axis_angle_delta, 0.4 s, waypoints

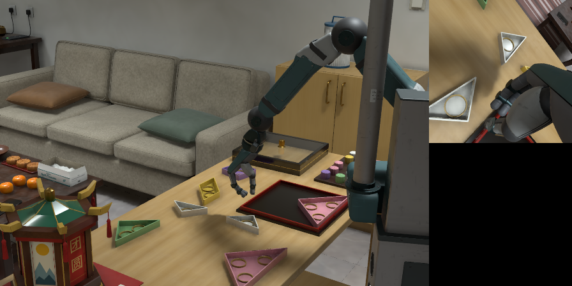R 176 490 92, -10 -37 -93, 24 89 -38, 14, tips 15 33 124, 21 61 125, 5 61 125. Base. Camera -1489 326 834, 93 15 -33, 16 -99 1

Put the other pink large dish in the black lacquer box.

position: -0.1 0.1 0.0; rotation: 0.33 -0.93 -0.15 0.1; gripper: 1.4; thumb: 0.0 0.0 0.0; index: 0.0 0.0 0.0; middle: 0.0 0.0 0.0
base: 0.0 0.0 14.1
